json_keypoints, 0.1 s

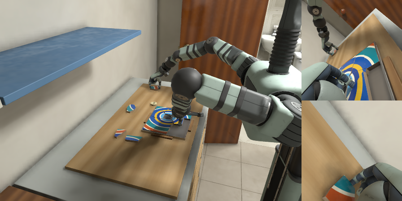R 548 -589 28, 0 0 -100, 99 -16 0, 32, tips 13 9 105, 12 69 106, 6 37 63, -9 33 55. L 375 -177 38, 1 -22 -97, -24 94 -22, 19, tips 12 -17 104, 13 -60 105, 5 -38 53, -8 -36 47. Base. Camera 370 782 639, 13 -88 -46, -99 -15 0
{"right": {"points": [547.9, -589.8, 148.5, 522.4, -585.1, 28.5, 573.3, -593.4, 28.4], "thumb": [12.5, 8.6, 104.9], "index": [12.1, 68.9, 105.8], "middle": [5.5, 36.5, 62.8], "ring": [-8.7, 33.4, 55.0]}, "left": {"points": [374.4, -150.3, 154.8, 370.5, -158.9, 33.6, 380.0, -195.7, 42.1], "thumb": [12.4, -17.2, 104.4], "index": [12.8, -59.8, 105.1], "middle": [5.3, -37.6, 52.7], "ring": [-8.4, -35.8, 46.7]}, "base": [0.0, 0.0, 0.000]}

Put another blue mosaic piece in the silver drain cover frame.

{"right": {"points": [547.9, -589.1, 148.8, 530.2, -585.7, 28.8, 565.8, -591.6, 28.8], "thumb": [12.6, 7.6, 105.0], "index": [13.1, 67.9, 105.8], "middle": [5.5, 37.2, 62.3], "ring": [-8.8, 33.5, 54.8]}, "left": {"points": [376.2, -151.8, 154.0, 374.2, -167.5, 34.5, 380.1, -190.2, 39.8], "thumb": [13.4, -28.2, 102.4], "index": [13.8, -49.8, 103.1], "middle": [5.4, -37.7, 52.6], "ring": [-8.4, -35.8, 46.6]}, "base": [0.0, 0.1, 0.000]}
